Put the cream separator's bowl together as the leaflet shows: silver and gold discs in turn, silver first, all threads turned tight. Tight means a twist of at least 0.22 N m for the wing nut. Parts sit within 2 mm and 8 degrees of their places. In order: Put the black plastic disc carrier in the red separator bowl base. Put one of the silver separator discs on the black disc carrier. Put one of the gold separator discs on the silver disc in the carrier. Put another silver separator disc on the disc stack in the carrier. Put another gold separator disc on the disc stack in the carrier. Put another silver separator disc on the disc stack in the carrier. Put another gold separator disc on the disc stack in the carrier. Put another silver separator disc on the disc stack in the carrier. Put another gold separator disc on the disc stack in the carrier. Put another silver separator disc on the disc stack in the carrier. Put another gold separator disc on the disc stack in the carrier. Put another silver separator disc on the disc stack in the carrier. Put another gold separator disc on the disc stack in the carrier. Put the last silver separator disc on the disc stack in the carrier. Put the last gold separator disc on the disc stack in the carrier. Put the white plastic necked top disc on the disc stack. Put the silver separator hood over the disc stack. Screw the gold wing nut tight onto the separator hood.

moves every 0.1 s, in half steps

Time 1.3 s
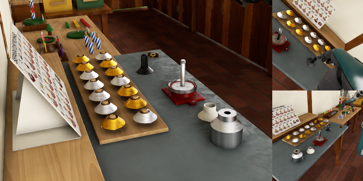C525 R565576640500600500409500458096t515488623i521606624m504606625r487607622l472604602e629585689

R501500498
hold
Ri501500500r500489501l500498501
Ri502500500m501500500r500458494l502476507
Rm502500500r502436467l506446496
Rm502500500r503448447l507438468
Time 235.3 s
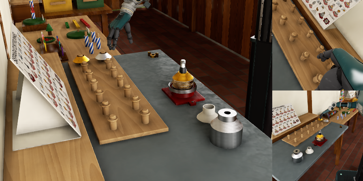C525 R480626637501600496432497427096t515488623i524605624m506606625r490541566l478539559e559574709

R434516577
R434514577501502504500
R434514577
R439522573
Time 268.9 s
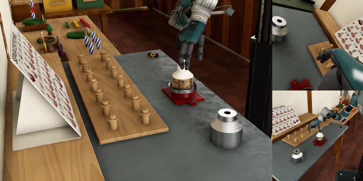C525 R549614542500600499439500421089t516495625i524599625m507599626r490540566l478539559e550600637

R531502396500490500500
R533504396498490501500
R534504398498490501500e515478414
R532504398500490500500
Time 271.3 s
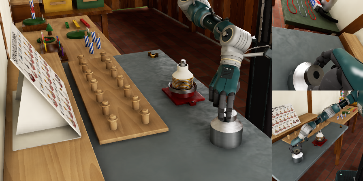C525 R568633483500600500458500409049t515513625i524576626m507577626r490540566l478539559e554574586

Rt500500499i499499499m500499499
Rt501506499i499497499m500498498r500500499l501500499e494488494
R500498500t501511498i499492499m499494498r500500497l501500497
Rt501514498i499492499m499493498
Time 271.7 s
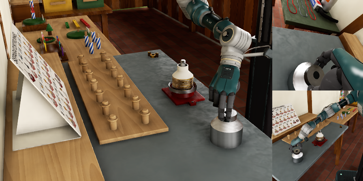C525 R568633483500600500458500409049t515513624i524577625m507577625r490540565l479539559e552572585

R502488501t501515498i499491499m500492498r500500497
R503474503r500500497l501500498
R499452511t500515498l501501498
R495426525r500500497l500501498e459476515
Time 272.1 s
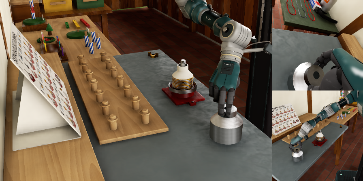C525 R568630484500600500458500409047t515514624i524576625m506576625r490540562l479539556e550570586

R487418548r500500497l500500498e441476533
R481432573e431486555
R476446591r500501497l500501498e431494567
R474452598e433494575
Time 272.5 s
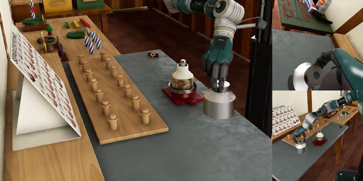C525 R563614498500600499458499409047t514514624i524575625m507576625r490540558l479540553e535567597

R474454600e440492577
R475454597t501515498r500501499l500501499e445488580
R475454597e449484580
R475454597e454480581
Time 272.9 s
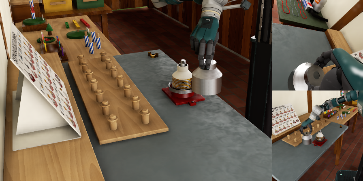C525 R556604520500600499458499409047t514514624i524575625m507576625r490541557l478542551e523565614

R474456598r499502499e457478586
R474456598e462476589
R474462600e469474595
R475472602e474474606
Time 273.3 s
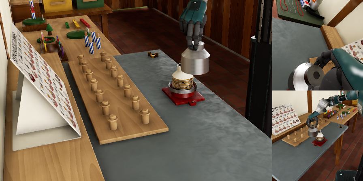C525 R550595541500600499458499409047t514514624i524575625m507576625r490543556l478542551e515560633

R473484602e482472612
R474492600e490472616
R479496582e498474601
R488498556e502478568
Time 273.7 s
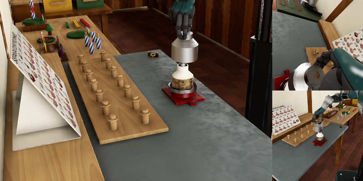C525 R543593562500600500458499409047t514514624i524575625m507576625r490543556l478542551e513554657

R494498529
hold
R502498501
hold
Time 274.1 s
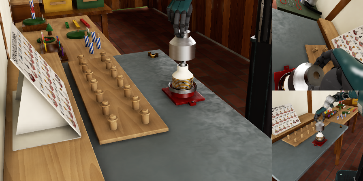C525 R542593565500600500458500409047t514514624i524575625m507576625r490543556l478542551e513553661

hold
R502510501
R504526499499500498500
R504542499
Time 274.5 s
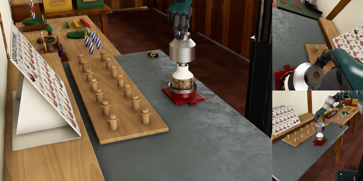C525 R542596566500600500458500409047t514514624i524575625m507576625r490543556l478542551e513554662

R506554498499500498500
R504564501
R504568501
R502566501
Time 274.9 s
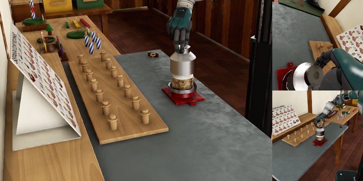C525 R543610565502600500458501409047t514514624i524575625m507576625r490543556l478542551e516560663

R502556501
R502540501e506510505
R504526501e503504503
R504518499e502504501
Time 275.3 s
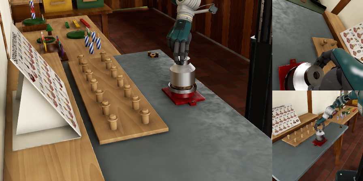C525 R543620565502600500458500409047t514514624i524575625m507576625r490543556l478542551e517563664

R504518501e503506503
R502516501e503504503
R502512499e501502504
R502506499
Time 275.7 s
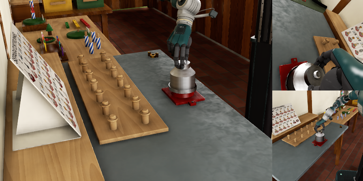C525 R543624565502600499458500409047t514514624i524575625m507576625r490543556l478542551e518564664

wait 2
R502502501t501508500i500496500m500496500
Rt500501500i500500501m500499500
Rt500499500i500501500m500501500
Rt500498500i500502500m500502500
Rt500498500i500502499m500502500
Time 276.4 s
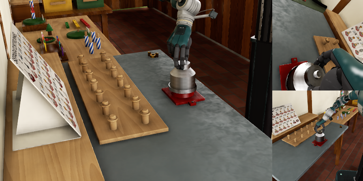C525 R543624565502600499458500409051t515512624i524577626m507578625r490543556l478542551e518564664

Rt500497500i500503500m500503500
R502498499t500493500i500509500m500509500r500499504l501498502
Ri500510500m500510500l500499502
Rr500498507l501498506
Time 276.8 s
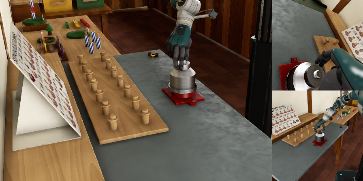C525 R543624565502600500458500409066t514506624i524586626m507587625r490542559l478541553e518564664

Rr500500504l500500504
Rr500501503l500499502
Rr500500502l500500502
R504492501
R504478501500502500500
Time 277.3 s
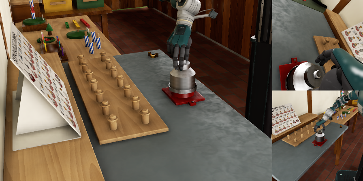C525 R543623565502600499458500409069t514504624i524588625m507589625r490541564l478540558e518564664

R499462517500506500500r500499501l501500502
R495450544500510500500r500499501
R489458572501512502500
R484480593501512502500r500500501
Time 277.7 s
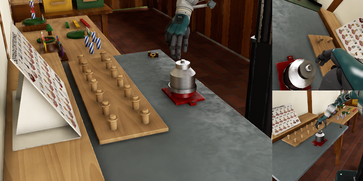C525 R541615571502600499453500412069t514504624i524588625m507589625r490540565l479540559e518558672

R483498601500510500500r500500501
R484508603500510500500
R484516603500510500500
R484522603501512502500
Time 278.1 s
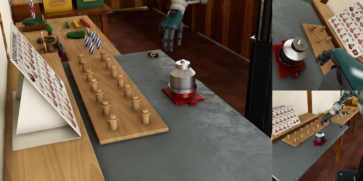C525 R536616596501600499445500417069t514504624i524588625m507589625r490540566l479540560e523542693

R482524604502512501500
R484524603502510499500
R481526602500510500500
R481526602501510502500
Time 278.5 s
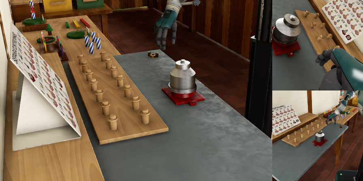C525 R532622619501600499438500422069t514504624i524588625m507589625r490540566l479540560e531524704

R482526604501512502500e533440525
R484524603500512500500
R483524601500512500500
R483524601502510499500
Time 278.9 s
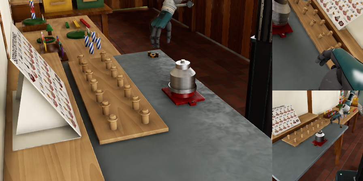C525 R528627638500600499432499427069t514504624i524588625m507589625r490540566l479540560e537513709

R481524602502510499500
R481524602501512502500
R483526601501512502500
R482526600500510500500
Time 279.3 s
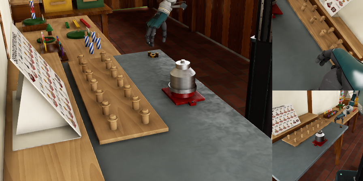C525 R522633663500600499426499433069t514504624i524588625m507589625r490540566l479540560e543510713

R483530593500510500500
R487542579502512501500
R489546554502510501500
R494540523500506500500
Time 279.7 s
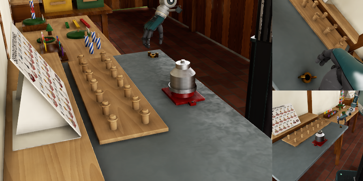C525 R519642681500600500421500439069t514504624i524588625m507589625r490540566l479540560e543514714

R499526502500504500500
R501510498
hold
hold
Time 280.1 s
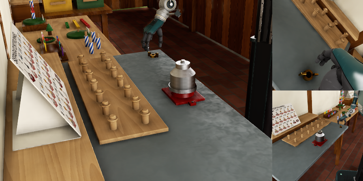C525 R519646681500600500420500441069t514504624i524588625m507589625r490540566l479540560e541517713

R500522492500506500500t501506500i500494500m500494500
R498542486500512500500t501511500i500489500m500489500
R498544488500514500500t500512500i500488500m500488500
R500532494502514501500t500511500i500488500m500488500
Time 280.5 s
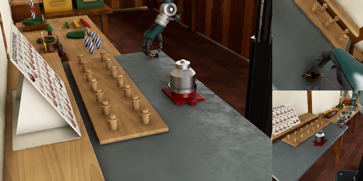C525 R518653680500600500416500446051t515513624i524579625m507579625r490540566l479540560e536524709

R501516498t500510500i500488500m500488500
R504504499500502500500t500509500i500488500m500488500
Rt500510500i500488500m500488500
R502498499t500510500i500494500m500494500
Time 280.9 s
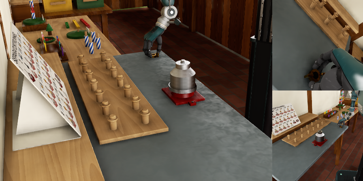C525 R518655680500600500414500450029t515523625i524566626m507567626r490540566l479540560e534526708

Rt500501499i499499499m500499499
R501498498t501506498i499498499m499498498r500500499l500500499
Rt501508497i499496498m499496497r500500497l500500497
hold
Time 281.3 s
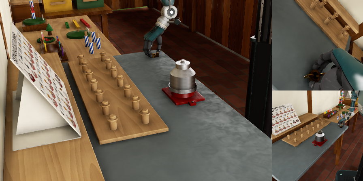C525 R518655680500600500414500449026t515524624i524565625m506565625r490540565l479540559e534526708

Rt501509499i499495499m500495499r500500497
R501496498t501509498r500500497l501501498
R501484498500498500500l501501498
R503468495500496500500r500500497l501501498e513472509
